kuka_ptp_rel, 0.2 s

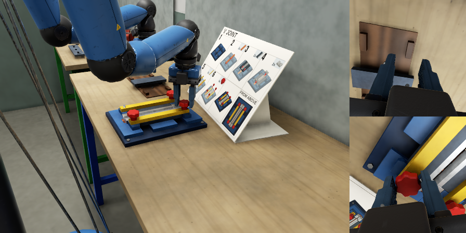R joints -23 10 87 0 -97 165, 468 -51 924, 0 0 -100, -62 79 0, 38. L joints 0 9 95 0 -104 -100, 491 215 961, 0 0 -100, -99 17 0, 37. Torso joints 832. Base. Camera -58 -713 1303, 53 72 -45, 81 -59 1

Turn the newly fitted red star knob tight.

R: PTP_REL {A1 0.25, A2 0.10, A3 -0.14, A4 0.43, A5 -0.10, A6 0.93}
R: GRIP(44.0)
